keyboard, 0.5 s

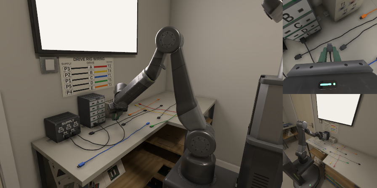R -155 393 918, -24 87 44, 88 0 48, 19. Base. Camera 459, 0 25 97, 100 -2 0

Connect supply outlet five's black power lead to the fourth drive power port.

> a81 r5 s26 q22 x19
